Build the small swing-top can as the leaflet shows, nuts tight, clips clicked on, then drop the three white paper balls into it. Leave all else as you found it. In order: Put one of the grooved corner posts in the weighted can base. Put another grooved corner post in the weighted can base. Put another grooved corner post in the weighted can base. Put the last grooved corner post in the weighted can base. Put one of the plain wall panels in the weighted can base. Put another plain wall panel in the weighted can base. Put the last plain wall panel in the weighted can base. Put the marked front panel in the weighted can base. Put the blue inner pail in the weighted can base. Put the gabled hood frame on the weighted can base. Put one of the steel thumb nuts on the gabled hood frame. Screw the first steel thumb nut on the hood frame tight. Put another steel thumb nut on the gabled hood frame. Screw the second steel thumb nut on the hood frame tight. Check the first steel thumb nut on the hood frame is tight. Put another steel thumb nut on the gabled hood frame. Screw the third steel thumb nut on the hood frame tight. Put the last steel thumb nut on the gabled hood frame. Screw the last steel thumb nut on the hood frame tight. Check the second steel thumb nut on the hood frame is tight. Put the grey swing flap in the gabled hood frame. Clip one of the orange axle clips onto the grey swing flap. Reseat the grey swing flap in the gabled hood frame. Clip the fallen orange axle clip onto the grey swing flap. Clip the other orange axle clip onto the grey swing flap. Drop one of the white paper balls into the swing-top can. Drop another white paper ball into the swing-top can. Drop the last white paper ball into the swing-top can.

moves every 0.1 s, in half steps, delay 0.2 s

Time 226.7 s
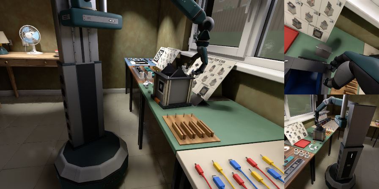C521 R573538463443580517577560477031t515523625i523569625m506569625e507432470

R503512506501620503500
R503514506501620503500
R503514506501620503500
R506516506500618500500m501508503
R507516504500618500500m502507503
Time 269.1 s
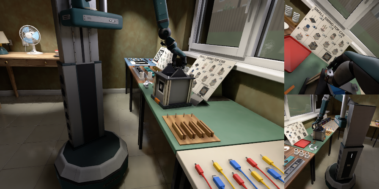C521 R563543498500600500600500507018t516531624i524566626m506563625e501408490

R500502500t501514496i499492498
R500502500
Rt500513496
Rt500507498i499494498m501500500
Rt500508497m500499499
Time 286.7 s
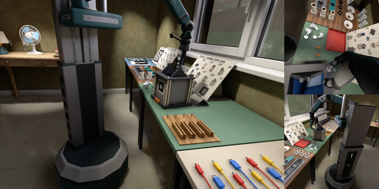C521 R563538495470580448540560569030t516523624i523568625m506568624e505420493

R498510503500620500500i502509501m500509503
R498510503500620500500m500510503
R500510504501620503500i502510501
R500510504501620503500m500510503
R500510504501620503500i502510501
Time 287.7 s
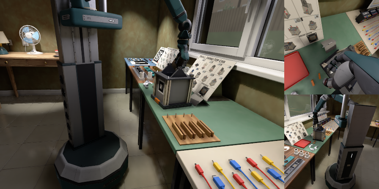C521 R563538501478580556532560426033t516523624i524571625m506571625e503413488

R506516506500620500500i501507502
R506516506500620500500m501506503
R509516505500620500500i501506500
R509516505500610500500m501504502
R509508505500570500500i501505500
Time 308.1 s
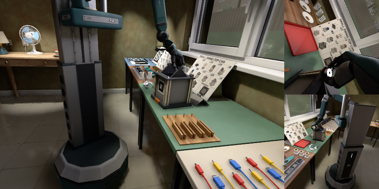C521 R564545498516595472588500548016t514530624i524563625m506559623e502411492

R505498496532544512500t505526490i497487496m500494497
R506496494540554511500t506521493i498490497m501497499
R506498494541558510500t507517495i498492498m501499500
R504498493541558505500t507514496i499493498m501500500
R503498495542558499500t507512497i499495498m500501501
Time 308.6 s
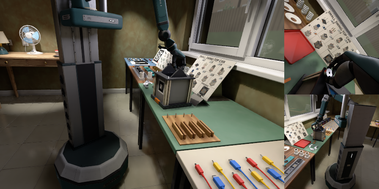C521 R564545498505599486596499527014t512531623i524563625m505556623e502411491

R503500495543558493500t507510498m500501501
R501502494541554489500t508510498m500501501
R502500497527534493500t508512497
R504500500t509515496i499494498m500499500
Rt509517495i498492498m500498499
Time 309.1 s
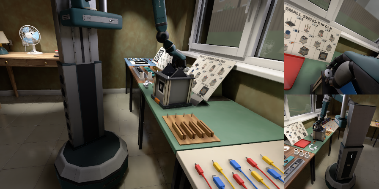C521 R564545497509596526595500470016t511529624i524563625m506558623e503412488

Rt509519495
hold
hold
Rt507514496i499494498m500499500
Rt502505499i500498499
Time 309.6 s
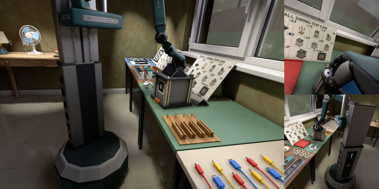C521 R563545497511595530594500465016t512529624i523563625m506557623e503412487

Rt500499500i500501500m500501500
Rt500497500i500503500m500503500
Rt501495500i500506500m500506500
Rt503495500i500506501m500512502
Rt505496500m501510502
Rt505497500i500503500
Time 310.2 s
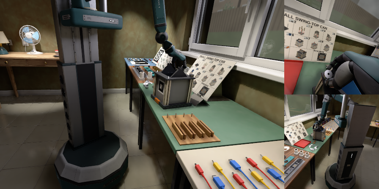C521 R564545497511595530593500464023t511525624i523566625m506560623e503412487

Rt503499500m501506502
Rt501501500
R499502502496496500500t499502500m500505502
R500500504475470499500m500505502
R502500508453442498500m500505502
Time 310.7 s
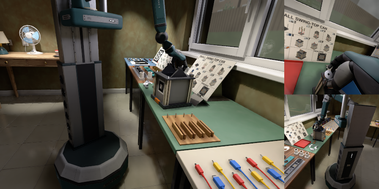C521 R564544497511595530593500464034t516521624i523571625m507569624e503412487

R503500511444430497500
R498500511442426496500m500499499
R497502510440426495500m500497499
R497502510446432494500t500504500i500495500m500493499
R499502506467458497500i500491500m500489499
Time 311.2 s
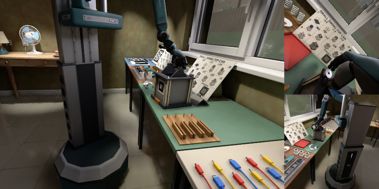C521 R564545498508599489597494523034t515523624i523571625m507573626e502411490

R499502502488484500500i500494500m500495500
Rt499503500i500496500m500495500
Rt500504500i500501500
Rt500499500m499500500
Rt501513496i499493498m499495497
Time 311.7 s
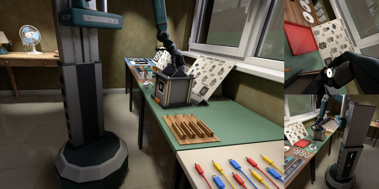C521 R564545498515595472588500548022t515527624i524565625m507564625e502411492

Rt503525491i498486496m499489495
R500500500504504500500t502521493i499489497m500491496
R504498498518524506500m500494498
R506496494534546513500t504522493i499489497m500494498
R506496494540556514500t505524491i498488496m500494497
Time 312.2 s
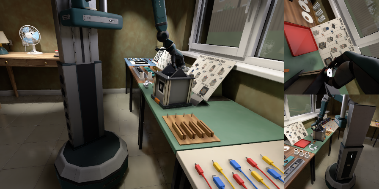C521 R564545498514596474589499545017t514530623i524564625m506559623e502411492

R504498493541558510500t506527490i497485495m500492497
R504498493540558502500
R504498493540558498500t507524492m500494498
R501498494543558493500t508522493i498488496m500496499
R499500495543554490500t509519494i499490497m500498500
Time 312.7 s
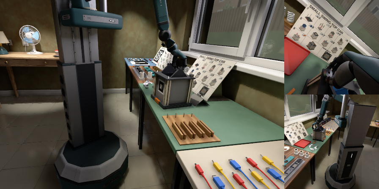C521 R564545497500600505600500500014t511530623i524563625m506557623e502411489

R502500497527534493500t509516496i499491498m500499501
Rt509514497i499492498m500500501
Rt509510498i498494498m500502501
Rt507506499i499496499m500504502
Rt505504499i499497499
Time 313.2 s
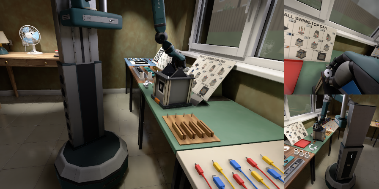C521 R563545497511595530593500464015t512529624i524562626m506557623e503412487

Rt501502500i500499500m500501501
Rt499500500i500501500m500501500
Rt500498500i500503500m500503500
Rt500496500i500505500m500505500
Rt503494500i500508500m501512501
Rt505495500i500506500m501511502
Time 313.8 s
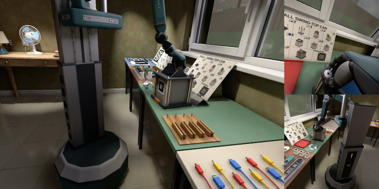C521 R564545497511595530593500464019t511526624i524563626m506558623e503412487

Rt506496500
Rt503500500m500506502
Rt500502500
R500502500496494500500t499503500m500505502
R500500504475470499500
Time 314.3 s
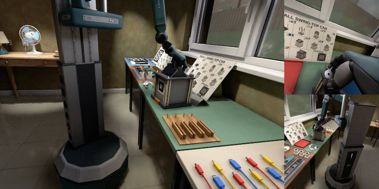C521 R564544497512595530593500464035t515520624i524571626m506568624e503412487

R502500508454442499500m500505502
R503500511444430497500
R500500512442426496500m500499500
R498502511440426495500m500497499
R498504508446432494500t500504500i500494500m500493499
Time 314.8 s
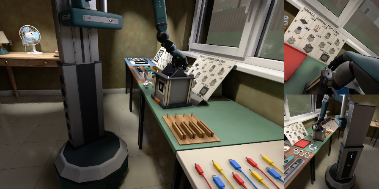C521 R564545497507599509600494494035t515523624i524571626m506574626e502411489

R497502505467458497500t499504500m500493499
R499500502488484500500t499504500i500494499
Rt500504500i500495500m500495500
Rt500504500m500495500
Rt501512497i499493498m500494498
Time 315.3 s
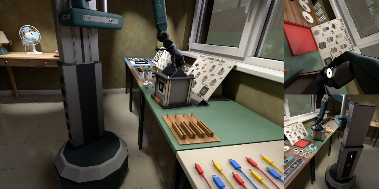C521 R564545498515595472588500548025t515526624i524566626m506567625e502411492

Rt503524491i498488495m499490495
Rt503528489i498486495m499490495
R500500500504504500500t504525490m500494496
R504498498519524507500t504527490i497483495m500494498
R506498497534546513500t505525491i497484495m500495499
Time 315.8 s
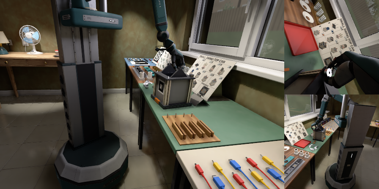C521 R564545498515595472588500548015t514530624i524564625m506558622e502411492

R506498494539556513500t506523492i497485495m500496499
R504498493541558510500t508520494i498489496m500499500
R503498495542558503500t509514496i498491497m500502500
R503498495540558498500t510510497i499493498m500503501
R501498494542558495500t511508498i499495498m500503501
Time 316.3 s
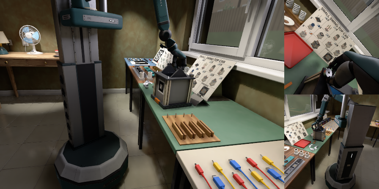C521 R564545497501600493599500516013t510532623i524562625m506556622e502411490

R500500496540554491500t511507499
R504500498526534492500t512510498i499494498m500499500
R504500500t513516496i499492498m500497499
Rt513519494i499491497m500496498
Rt514519495m500497499
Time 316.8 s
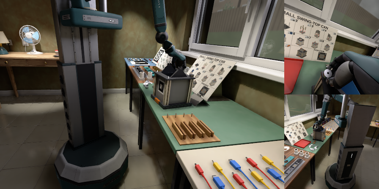C521 R564545497510595528594500467016t509530623i524562625m506559623e503412487

Rt510513497i499493498m500499500
Rt503504499i499498499m500500501
Rt500498500i500501500m500502500
Rt500496500i500503500m500504500
Rt501495500i500506500m500506500
Rt506493501i500508501m500510502
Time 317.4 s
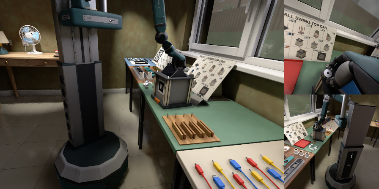C521 R564545497511595530594500465015t508529623i524562625m506557623e503412487

Rt509494501i500506500m500509502
Rt510495502m500507502
R500500500497496498500t506498501i500501500m500506502
R500500504476470498500t501501500m501506502
R501500510454442499500t499503500m501506502
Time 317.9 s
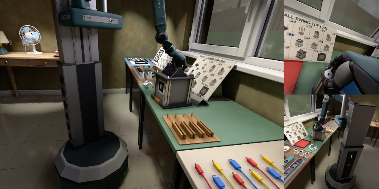C521 R564545497511595530594500465031t513522624i524570625m506566624e503412487

R500500512444430497500
R498500511442426496500t498502500m500501500
R497502510440426495500m500498499
R497504510445430496500t498505500i500495500m499493499
R497502505467458497500m500494500
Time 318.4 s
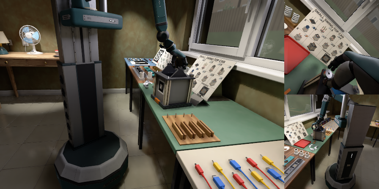C521 R564544498508600494599493516033t517523624i524571625m507573626e502411490

R499502502489486498500t499504500i500495500m500495500
Rt500504500i500495500m500495500
Rt501506499i499497499m500497499
Rt502520493i498490497m499491496
R500500500503504502500t503524491i498489496m499491495
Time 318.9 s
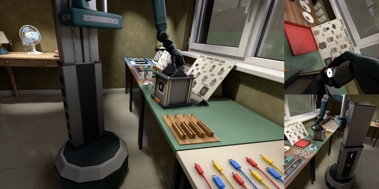C521 R564545498516595472588500548024t515527625i524566626m507567625e502411492

R504498498517524507500t502520493i499491497m500494497
R507498495532546512500t503523492i499487496m500495498
R506496494540556511500t504526490i498486495m500494498
R506496494542558508500t506527489
R504498493542558503500t508528489i498486495m500492497
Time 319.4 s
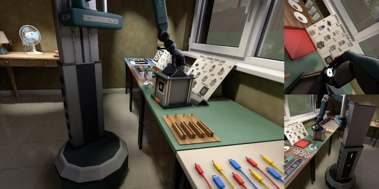C521 R564545498506598483595499532016t513530624i524564625m506560622e502411491

R504498493542558499500t509526491i498487496m500492498
R502498492542558495500t510524491m500493498
R500500493542554492500t511522492i498490497m499494498
R502500497527534493500t512519494i498491497m499496498
Rt513515496i498492498m500498500
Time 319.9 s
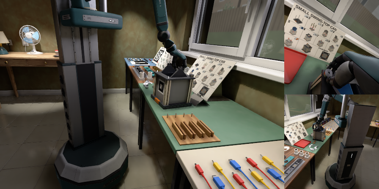C521 R564545497503599516599500484014t509531623i524562625m507559623e502411488

Rt512507499i498495499m500502501
hold
Rt508506500i499496499
Rt502503499i500499499m501500500
Rt499500500i500501500m500501500
Rt500498499i500503500m500502500
Rt500496500i500505500m500505500
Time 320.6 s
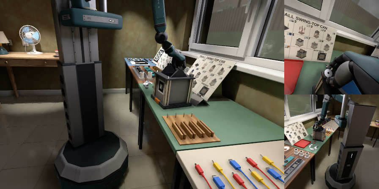C521 R563545497511595530594500465016t509530624i524563626m506560623e503412487

Rt505493500i500507500m500510501
Rt508493501
Rt510494501i500503500m500506502
R500500500497496498500m500505502
R501500503479474500500t501500501
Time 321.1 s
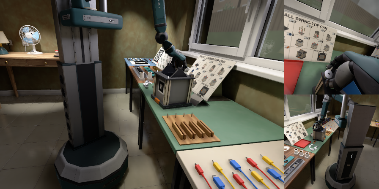C521 R564545497511595530594500465030t511523623i524570625m506567623e503412488

R503500506460450502500t499502500m501504502
R504500509451438501500t498502500m501504502
R501500510450436499500m500501501
R499500509450434499500t499501500m500499499
R498502508454438499500t499505500i500495500m500493499
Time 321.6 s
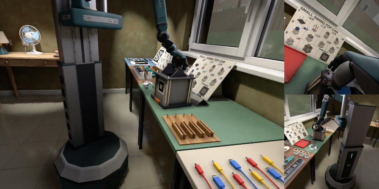C521 R564545497505600507600495496034t516522624i524571625m507572626e502411489

R499500506472462500500t500509500
R499500502t498504500i500495500
R500500500498498499500t499498500i500495500m500495500
Rt500504499i500498499m500498499
Rt501516496i499493498m499494498
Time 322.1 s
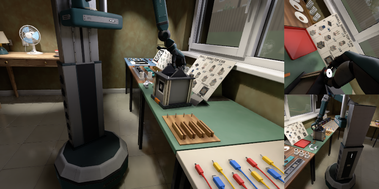C521 R564545498508597478592500538025t516526625i524566625m507567625e502411492

R500500500503504502500t502524493i498491497m499492496
R501498498516522505500t502520494m499493497
R505498496528540507500t504521493i498489497m500495498
R506498494535550507500t505523492i498487496m500495498
R505498496536552505500t506525491i498487496m500495498
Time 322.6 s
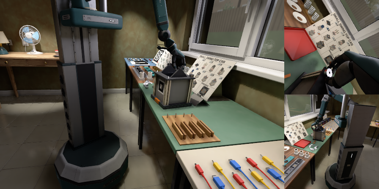C521 R564545498506598483595500532017t513529624i524564625m506559623e502411491

R505498496537550500500t508527490i498486495m500495498
R503498495536550498500t510529489i498484495m500491497
R501498494538550494500t511527490i498486495m500492497
R501500494536548491500t512524492i498488496m499493498
R502500497524530491500t512521494i498491497m499495499
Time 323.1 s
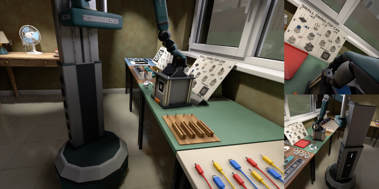C521 R564545497501599511600500491015t509531623i523562625m506559623e502411489

Rt513517495i499493497m499497499
Rt513513497i499494498m500499500
Rt510506499i499497499m500502501
Rt507503500i499498500
Rt501502500i500499500m500501500
Rt499500500i500501500
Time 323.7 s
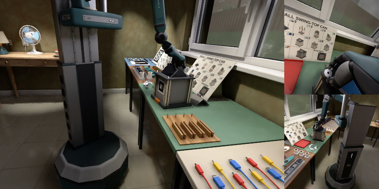C521 R563545497511595530594500465016t510530624i524563625m506559623e503412487

Rt499499500i500503500m500502500
Rt500497499i500506500m500504500
Rt504494500i500507500m500510501
Rt507494500
Rt508495501m501507502
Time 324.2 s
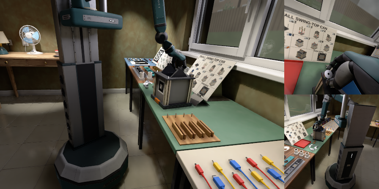C521 R564545497512595530594500465021t508527624i524565625m506561623e503412487

Rt505499501m501505502
Rt501501500m501505502
Rm501505502
Rm500505502
Rm500505502
R502500501t500501500m500505502
R502488501m500505502
R500474500m500505501
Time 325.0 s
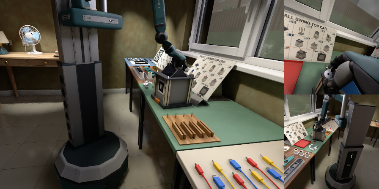C521 R564544497512595530594499465033t515522624i524570625m507570625e503412487

R500456500m500499499
R500446496497498501500m500497499
R507452481488490500500
R512464468481484501500
R517480459477480500500
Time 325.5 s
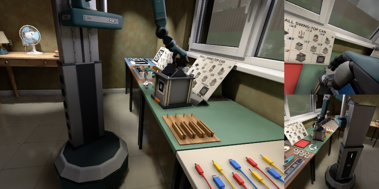C521 R564536497512595529594499465034t515523624i524570625m507573626e499405487

R518492457474476501500
R516496456472476500500
R517496454472476500500
R517498454474476501500
R517498454474476501500
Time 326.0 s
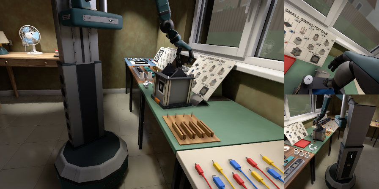C521 R568531485508599509599494485033t515523624i524570625m507571626e498401482

R514498455473476503500
R514498455473476503500
R516500456476476502500
R516504456476478502500
R513518461478480501500
